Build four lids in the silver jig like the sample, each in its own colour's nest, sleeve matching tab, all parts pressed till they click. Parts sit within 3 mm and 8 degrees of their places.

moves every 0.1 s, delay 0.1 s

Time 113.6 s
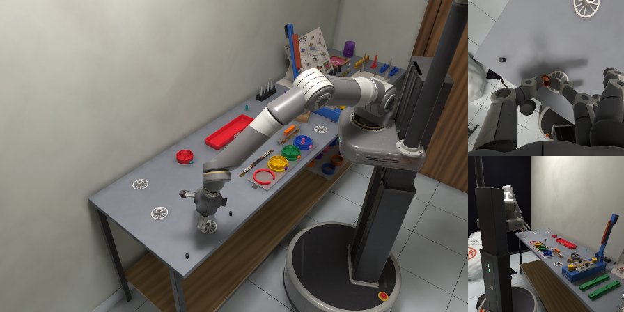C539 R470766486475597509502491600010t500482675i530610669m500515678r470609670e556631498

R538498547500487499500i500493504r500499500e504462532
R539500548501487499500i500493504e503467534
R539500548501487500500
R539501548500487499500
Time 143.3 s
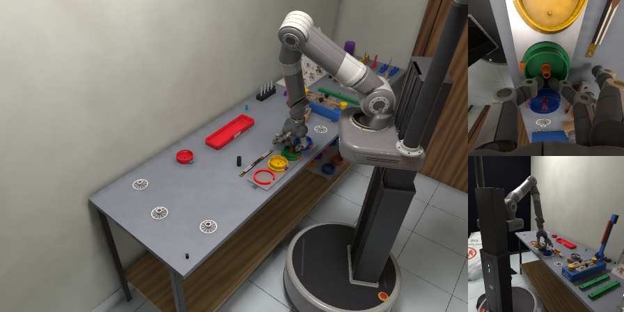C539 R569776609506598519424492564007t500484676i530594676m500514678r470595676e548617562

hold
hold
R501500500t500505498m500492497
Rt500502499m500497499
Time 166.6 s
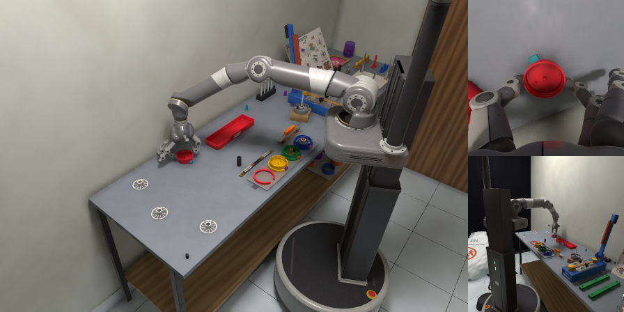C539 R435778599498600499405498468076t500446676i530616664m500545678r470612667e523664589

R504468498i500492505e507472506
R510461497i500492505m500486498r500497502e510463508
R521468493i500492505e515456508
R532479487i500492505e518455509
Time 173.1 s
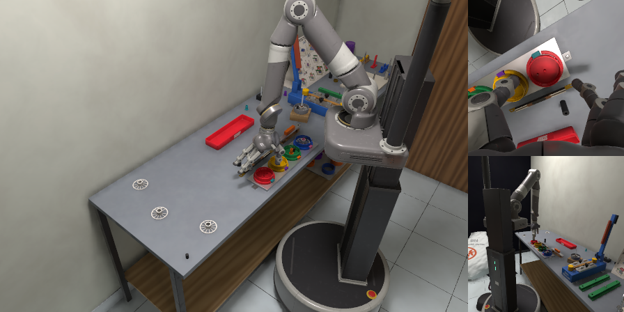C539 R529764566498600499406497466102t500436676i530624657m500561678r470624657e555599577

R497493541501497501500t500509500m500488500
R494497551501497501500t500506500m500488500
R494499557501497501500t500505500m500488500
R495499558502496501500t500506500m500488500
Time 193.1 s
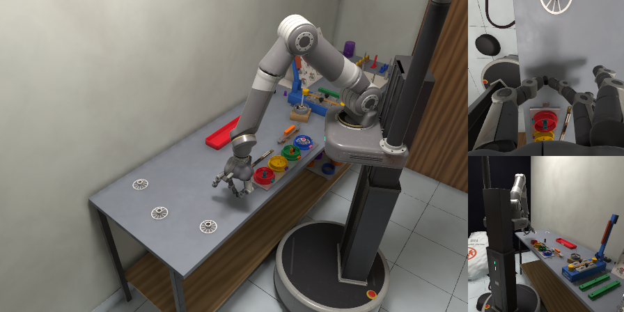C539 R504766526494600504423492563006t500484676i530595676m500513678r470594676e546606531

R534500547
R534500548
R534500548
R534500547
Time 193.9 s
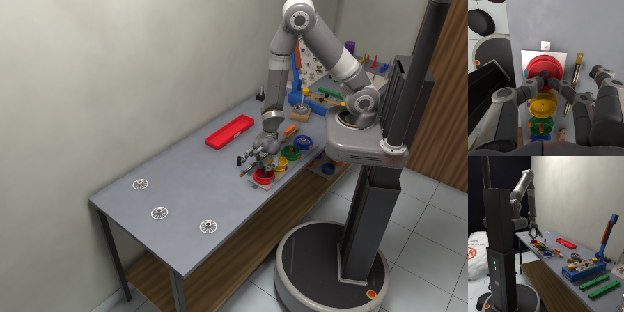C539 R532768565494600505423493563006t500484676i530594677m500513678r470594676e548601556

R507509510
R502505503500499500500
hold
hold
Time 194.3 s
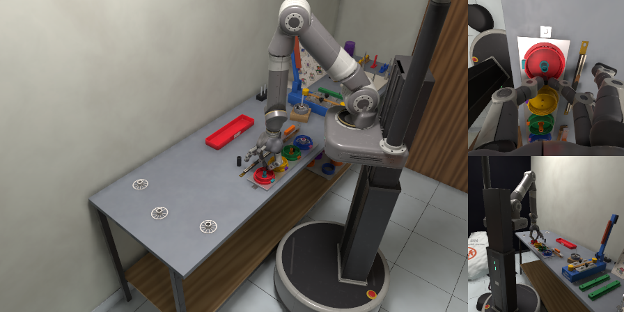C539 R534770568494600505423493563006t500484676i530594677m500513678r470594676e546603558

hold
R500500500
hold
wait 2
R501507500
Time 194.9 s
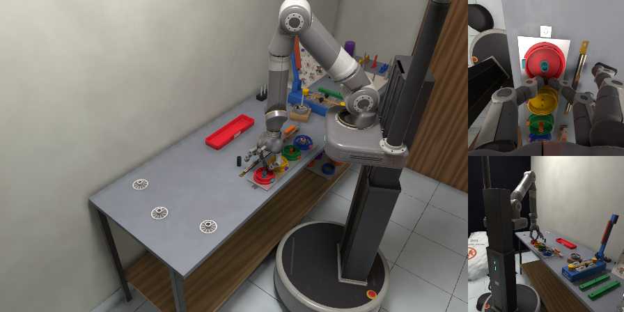C539 R534770568494600505423493563006t500484676i530594677m500513678r470594676e546603558

R502513499
R501512499501500499500
R500507500
R501504500
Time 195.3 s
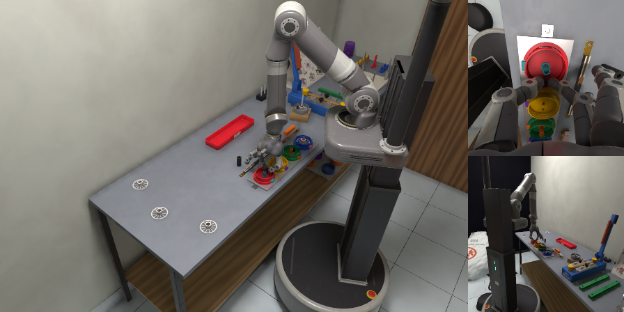C539 R534774568495600505422493563006t500484676i530594677m500513678r470594676e542607556

R500504500
hold
hold
hold
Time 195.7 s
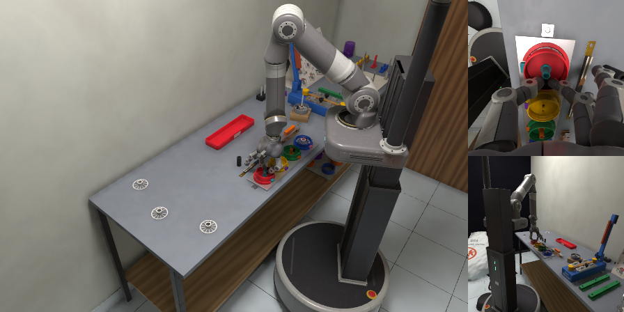C539 R534776568495600506423493563006t500484675i530594677m500514678r470594676e540609555

Rt500504499m500493498
Rt500501499m500498499
Rt500499500m500501500
R501501500t500498500m500502500
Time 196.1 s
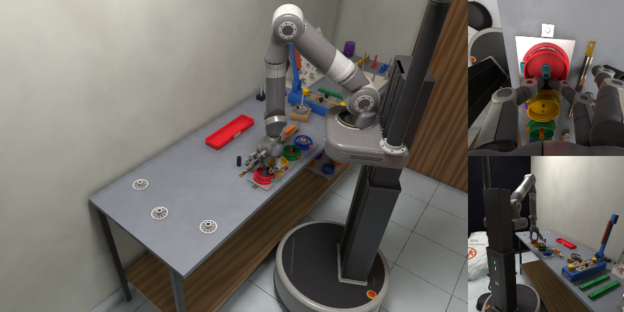C539 R534776568495600506422493563007t500484675i530594677m500514678r470594676e540608555

Rt500497500m500502500
hold
Ri500502499m500502500r500502499
Rt500496501m500503500
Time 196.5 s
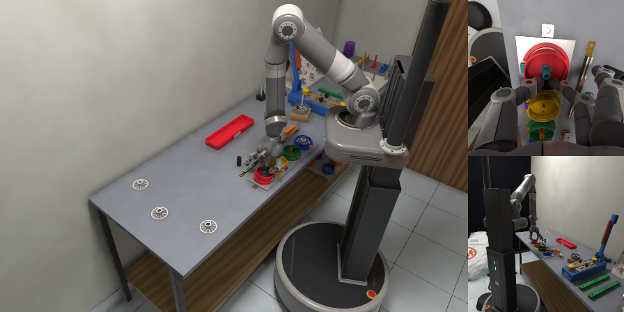C539 R534776568495600506422493563008t500484675i530594677m500515678r470594676e540609555

hold
R500497500t500495501
R500494500m500504501
R500491501500500501500t500496501
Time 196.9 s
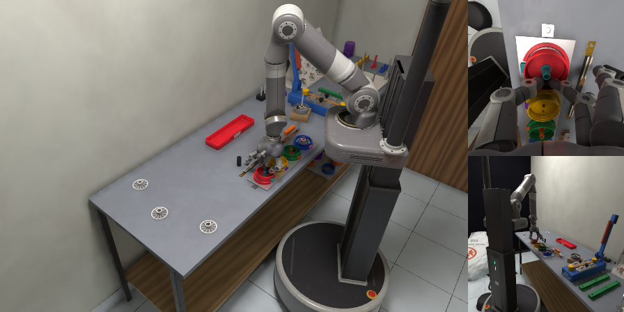C539 R534775568495600506422493563013t500481675i530596676m500517678r470596675e542607555

R500490501t500497501m500500501
R500494500500500501500t500499500i500528481m500498499r500529482
Rt500504499i500525485m500493498r500525485
R500500500t500507498i500511493m500489496r500511494
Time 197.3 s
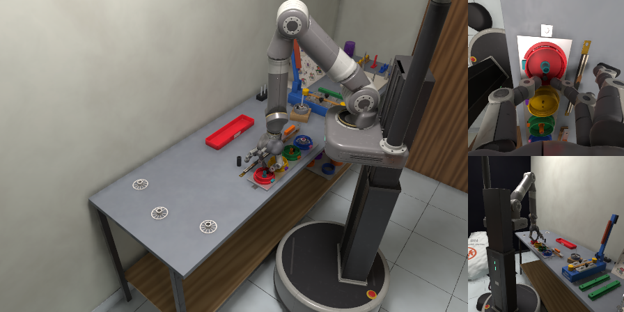C539 R534772568493600506423491563016t500479676i530608669m500518678r470610668e544605555

Rt500501500i500510493m500499500r500508493
Rt500502501m500500502r500507494
Rt500502501m500500502
R500501500t500503501
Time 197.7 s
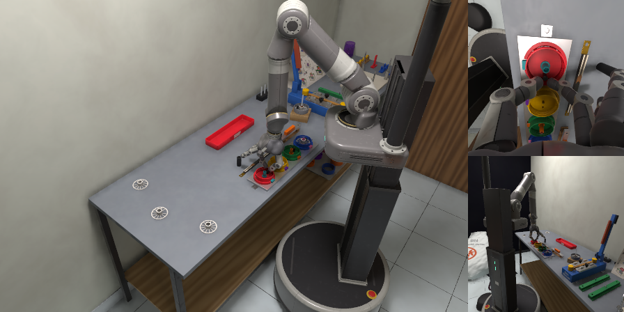C539 R534772568493600506423491563008t500482675i530624658m500513678r470623659e544605556

Rt500504500i500501499m500495500r500501499
Rt500505500m500496500
Rt500505500m500496500
R500501500t500505500m500497500
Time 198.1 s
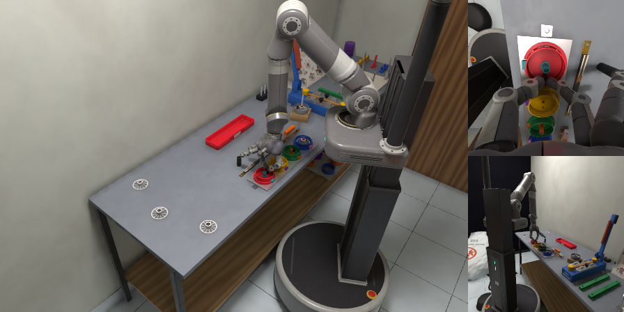C539 R534772568494600506423491563000t500487676i530623658m500509678r470624657e544605556

R500503501t500503499m500495498
R500506501t500513494i500499501m500479490r500495504
R501509500t500509496i500490508m500485493r500493506
R502510500t500502499i500490508m500495498r500493506e490511493
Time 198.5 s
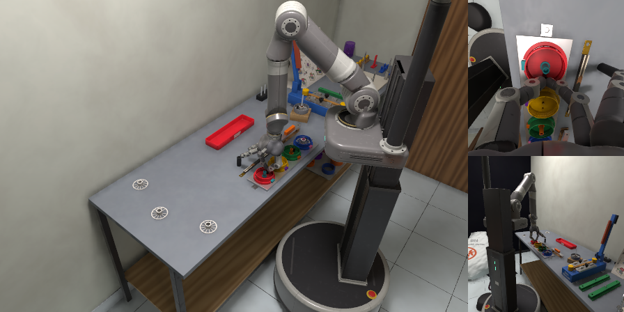C539 R534774568494600506423491563000t500489676i530623659m500507678r470624657e542606556

R503513499t500513494m500479490r500492506e488514492
R502516499t500524487i500495503m500463477r500492506e487516495
R502515500t500527485i500495503m500457473r500492506e488515497
R502515500t500523488i500494504m500462478r500492505e488515498
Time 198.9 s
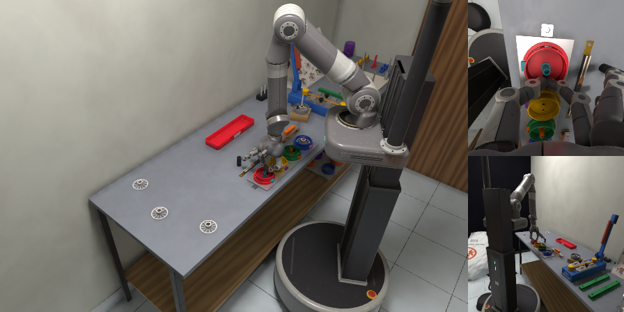C539 R534775568492600506423490563000t500491674i530612667m500508676r470613666e541608553

Rt500519491i500493504m500466483r500492505e488515499
Rt500515493i500495503m500471487
Rt500512495i500498501m500476490
Rt500509497i500502499m500482494r500502499
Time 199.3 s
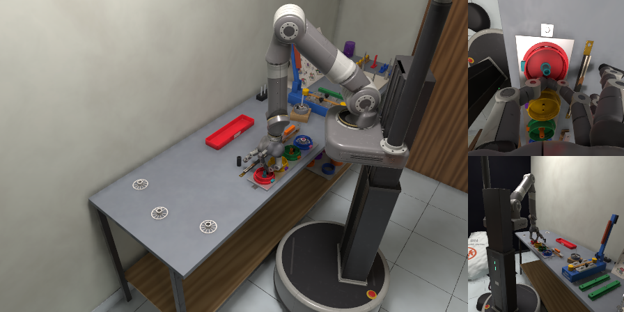C539 R534775568492600506423490563000t500491674i530605671m500508676r470605671e541608553

R502514500t500506498i500503498m500485495r500504498
R501510500t500499500i500507495m500494498r500508495
R500504501t500485501i500513491m500511501r500513491
R500497501t500476502i500515489m500523502r500514490
R498490500t500475502i500513490m500525502r500513490
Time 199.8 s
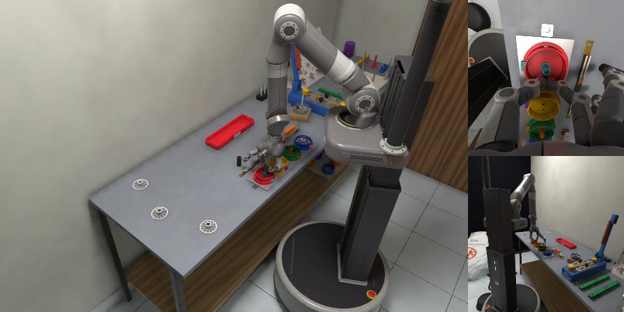C539 R534775568493600506423491563000t500488674i530612667m500509676r470612667e541608554

R494482497t500478501m500517501
R487480494499501500500t500483500m500511501
R472484487498501501500t500495500m500503500
R459491481498502501500t500502500m500501500
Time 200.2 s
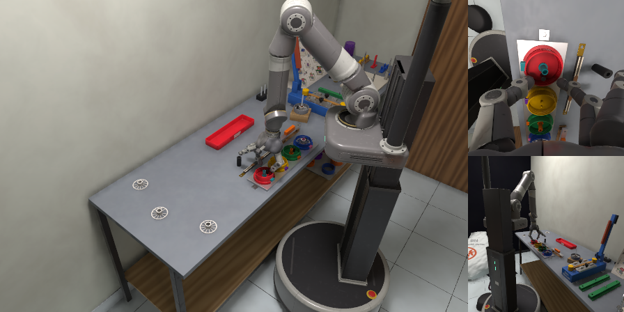C539 R530767566493600505423492564049t500461676i530624657m500533678r470625657e549601556

R451496476498502501500t500505500m500499500
R448499474497502501500
R448500475497502502500
R448500476497502502500
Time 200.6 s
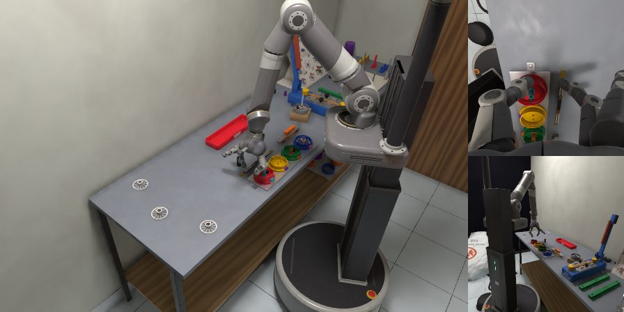C539 R508766555492600502425493566046t500464676i530625657m500533678r470625657e545604556

R448500475496502502500
R448500475496501502500
R449500476497501502500
R448500475497502503500
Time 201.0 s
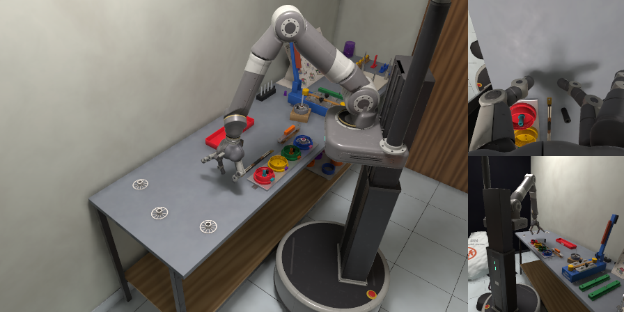C539 R484766543490599497427495568045t500465676i530625657m500533678r470625657e538612555

R448501474497502503500
R449501475497502502500
R449500476497502502500
R448500476497502503500
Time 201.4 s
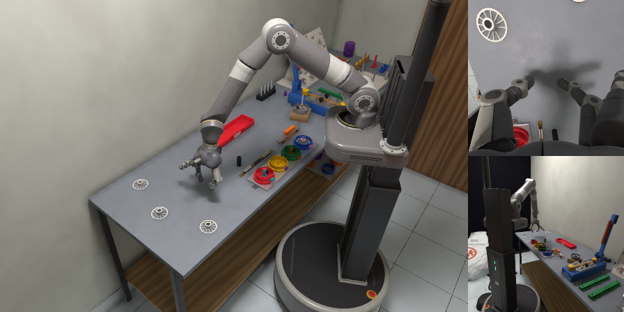C539 R461766532487599493430496571045t500465676i530625657m500533678r470625657e530623551

R448500476497502503500
R449500475497502503500
R450502475498502503500
R451504476498501503500e484543490
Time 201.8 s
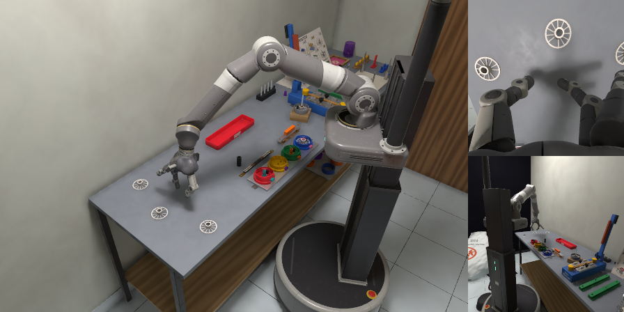C539 R438766520485598489432497573045t500465676i530625657m500533678r470625657e523638545

R456510479497501503500
R463516485497502503500
R477520490
R491521496
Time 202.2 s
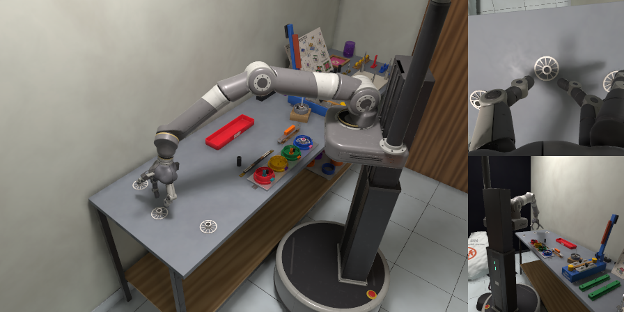C539 R420771511482597486434499575045t500465676i530625657m500533678r470625657e517659541

R498514500
hold
hold
hold
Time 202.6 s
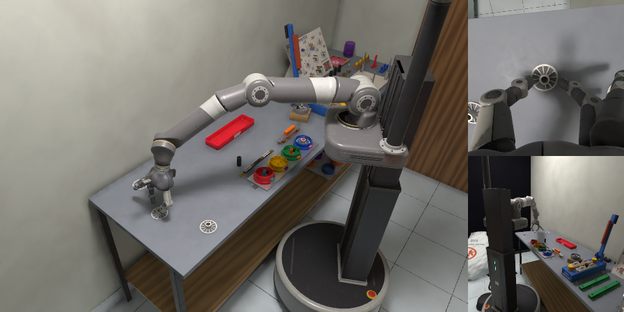C539 R419776511481597486434498575045t500465676i530625657m500533678r470625657e517662541

hold
hold
hold
R501506501t500505500m500495500
R502512501
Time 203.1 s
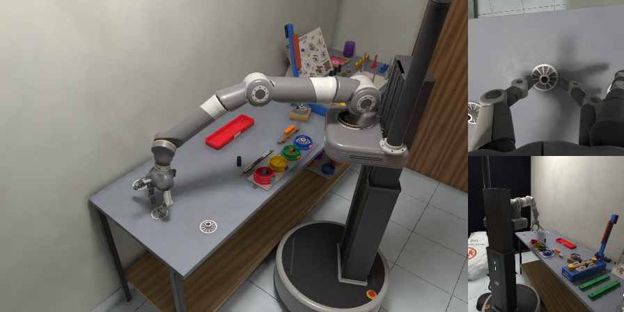C539 R419776511481597486434498575045t500465676i530625657m500533678r470625657e517662541

R502514500t500505500m500495500
R501511500t500505500m500495500
R500506500t500505500m500495500
R499502500t500505500m500495500
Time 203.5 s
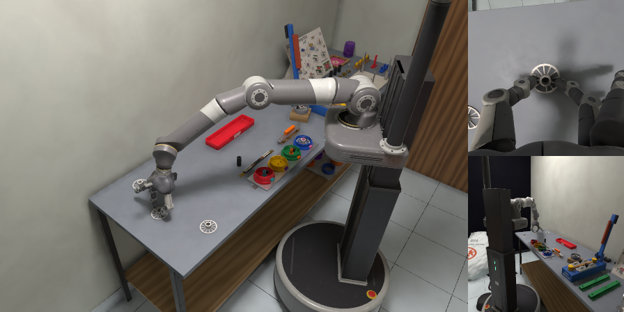C539 R420781511481597486434498575033t500471676i530625657m500527678r470625657e517666541

Rt500505500m500495500
Rt500505500m500495500
Rt500505500m500495500
Rt500505500m500495500
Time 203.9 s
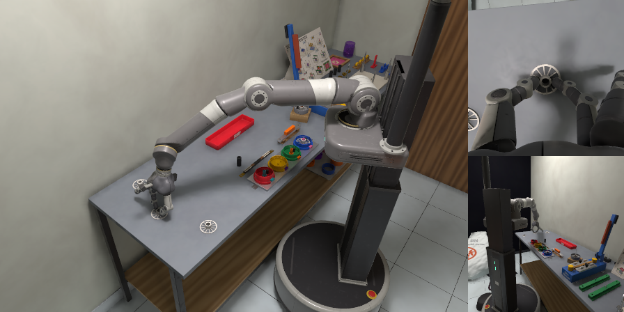C539 R420782511481597486434498575022t500476676i530625657m500521678r470625657e517666541

R500498500t500502499m500496498r500499501
R500489500t500505498i500496503m500491496r500497503
R502478501t500508497i500493506m500485494r500493506
R509467506499498500500t500509497i500493506r500491507
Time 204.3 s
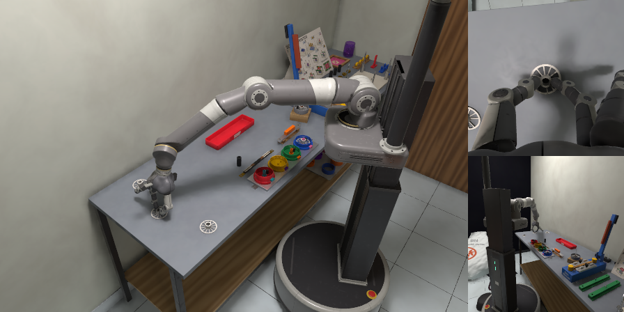C539 R420778511481597486434498575019t500477676i530622659m500519678r470623658e517661541

R519464513499497500500i500492506r500492507
R531472521500496500500t500510497i500492506r500492506
R540484525500496499500i500492506r500492506
R545492528500496499500i500492505r500492505
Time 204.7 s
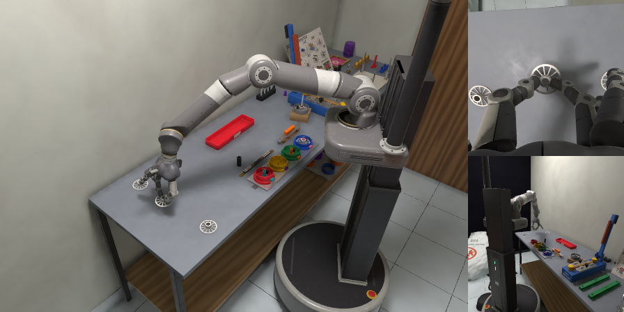C539 R430765518481597485430497571018t500477676i530613666m500519677r470613666e522638550

R549496532500495499500i500492505r500493505
R553499534500495499500i500492505r500494503
R553500534500495499500i500492504r500495503
R553501533500495499500r500499501
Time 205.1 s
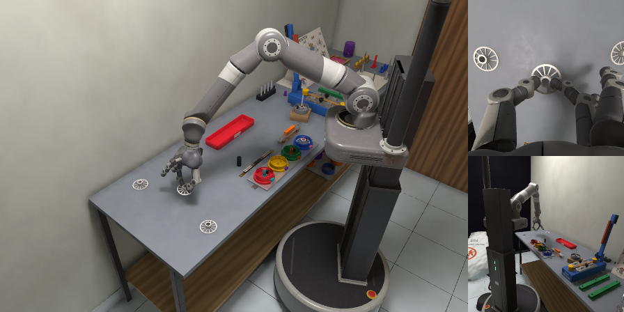C539 R449764531481597484426497567018t500477676i530605671m500519677r470606671e528626560

R552501534500495499500i500496502r500497502
R552500534500495499500i500495502r500498501
R553500534500495499500r500501499
R553500533500496499500r500501499
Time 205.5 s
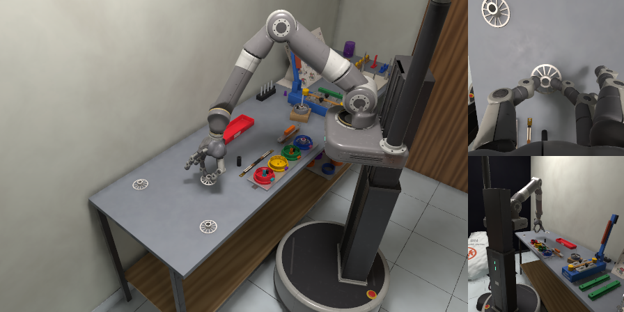C539 R476764548483597482420497560018t500477676i530597675m500519677r470602674e541613577

R552500534500496499500r500499500
R552501534499495499500
R552501534499495499500r500497502
R552500534500495499500r500496502
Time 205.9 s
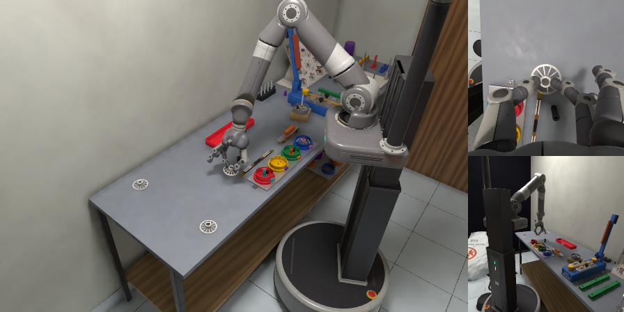C539 R499764563484597481416497555018t500477676i530595676m500519677r470601674e553608592

R552500533500495499500
R552500533500496499500r500499500
R552501534500496499500t500510496r500499500
R552501533500495499500
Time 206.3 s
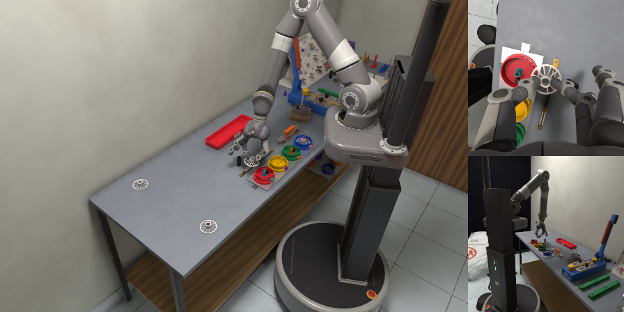C539 R523764578486597480413497548018t500477676i530595676m500519677r470598675e569605605

R552500534500495499500r500497501
R553500534500495499500e549499525
R553500534500495499500e552500522
R549501532500496499500e549501518
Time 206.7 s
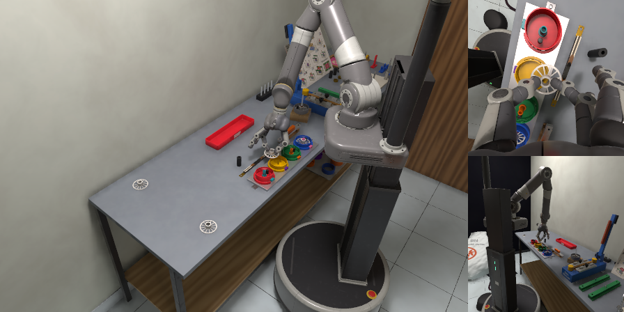C539 R543764591487597479409497542018t500478676i530595676m500519677r470596676e585604614

R545503529500497499500
R535507523500497499500
R523510515
R511509508501499499500
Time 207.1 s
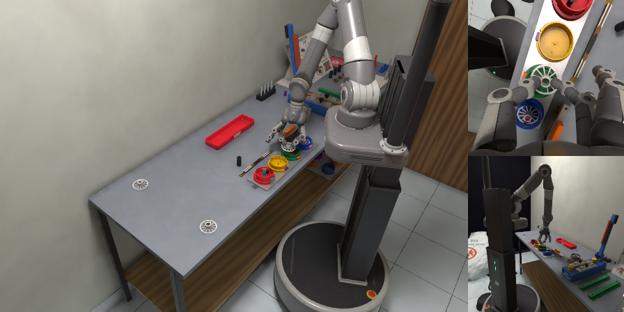C539 R564766605489597478407498536018t500478676i530595676m500519677r470595676e606607623

R503504503
hold
hold
hold
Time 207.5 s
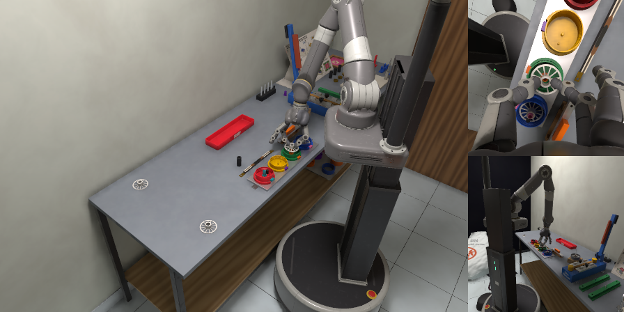C539 R566768606489597478407498536018t500478676i530595676m500519677r470595676e605607623

hold
hold
R500501500498503497500
R500502501497505494500
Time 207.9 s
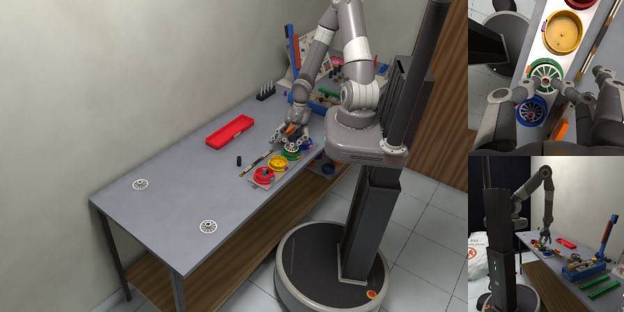C539 R566768606490597478407499536018t500478676i530595676m500519677r470595676e604607623

R500502501499504496500
R500503500
R500505499500500500500
R500508500
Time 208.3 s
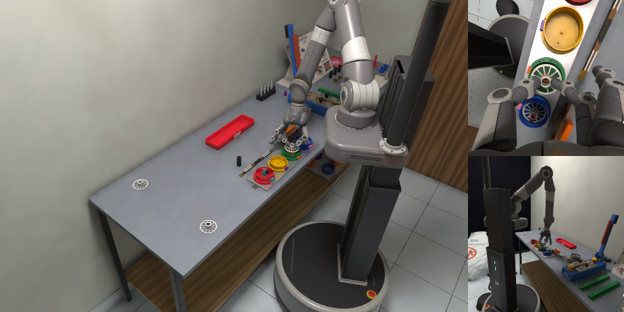C539 R566769606494597477409504541018t500478676i530595676m500519677r470595676e602608624

R500510501
R500510500
R500510500
R500511500
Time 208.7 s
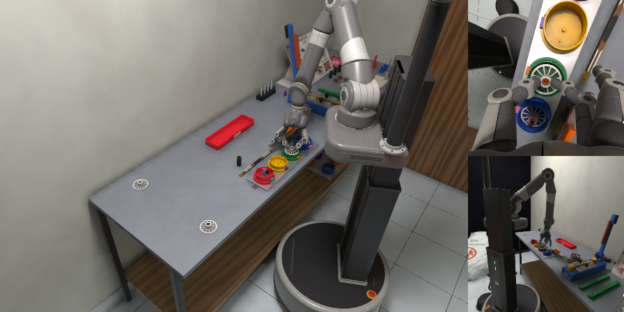C539 R566774606494597476409504541018t500478676i530595676m500519677r470595676e598612627

R500511499
R500510498
R501512497
R501514497
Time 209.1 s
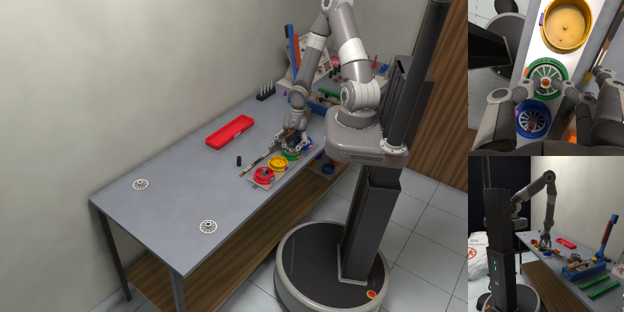C539 R566777606494597477409504541018t500478675i530595676m500519677r470595676e596614628

R501514497
hold
R500507499
R500501500
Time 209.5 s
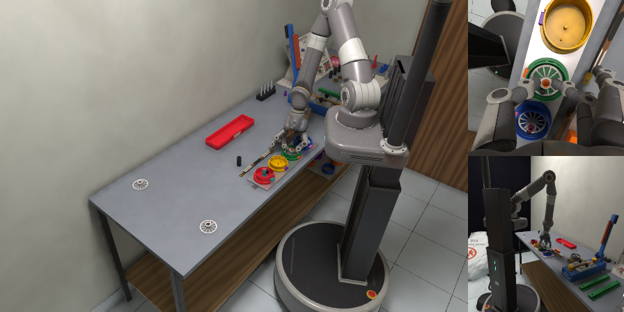C539 R566777606491597478409501541018t500478675i530595676m500519676r470595676e596614628

R499497501
R499494501
R500495501
hold
